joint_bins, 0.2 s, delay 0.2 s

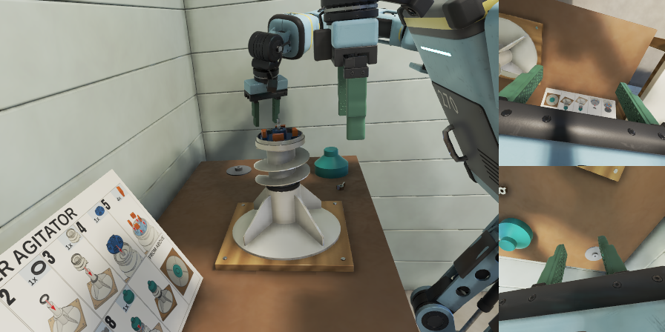R joints 133 46 -110 105 -91 86 -63, 520 -277 246, 10 -18 -98, 87 49 0, 48. L joints 11 131 34 131 129 -75 53, 341 265 380, 0 0 -100, 0 100 0, 110. Torso joints 419. Base. Camera 394 762 507, 17 -92 -36, -99 -14 -9

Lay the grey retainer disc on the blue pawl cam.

119 136 123 114 112 113 96 111 128 128 128 128 128 128 128 255 128 128 128 128
